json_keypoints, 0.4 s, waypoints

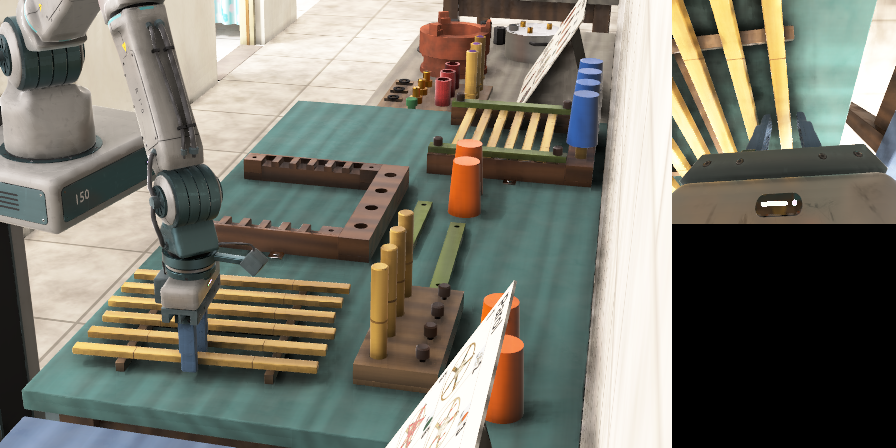R 513 -279 804, -1 -1 -100, 29 -96 0, 36. Base. Camera 1252 -1343 1542, -41 82 -40, 89 45 0
{"arm": {"points": [514.0, -278.3, 924.4, 505.0, -252.5, 804.3, 521.3, -305.8, 804.5]}, "base": [0.0, 0.0, 0.000]}

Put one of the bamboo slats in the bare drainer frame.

{"arm": {"points": [513.3, -279.1, 922.8, 510.4, -269.8, 802.8, 516.3, -288.9, 802.8]}, "base": [-0.1, 0.0, 0.000]}
